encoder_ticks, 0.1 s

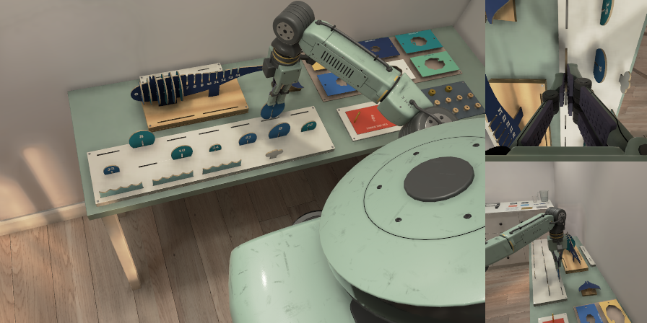R joints 67 100 -79 102 103 -99 -53, 699 -126 95, 0 0 -100, -100 0 0, 2. Torso joints 555. Base. Camera 48 266 971, 47 -24 -85, -31 -94 9
2814,3189,1153,3213,3214,927,1447,2,555,0,0,2048

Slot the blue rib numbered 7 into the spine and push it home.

2778,3214,1179,3174,3241,894,1363,0,556,0,0,2048
